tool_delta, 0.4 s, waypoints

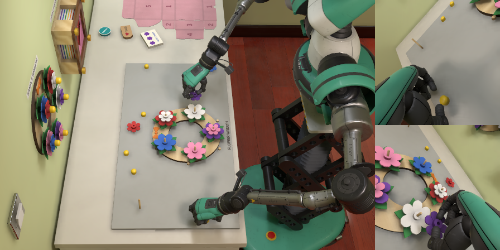R 59 1403 1308, -1 100 0, -85 0 -53, 6, tips 17 30 106, 18 59 108, 6 43 71, -10 41 63, -21 39 57. L 95 1461 818, 0 100 0, 97 0 -24, 16, tips 17 -25 106, 17 -68 108, 7 -44 74, -10 -41 66, -21 -39 59. Base. Camera 1491, 2 77 64, 100 -2 0

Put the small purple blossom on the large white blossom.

R532516515500500504499t500500500i500499499m500500500r500500500l500500501 L500500500500500500501t500500500i500500500m500500500r500500500l500500500 B500500500
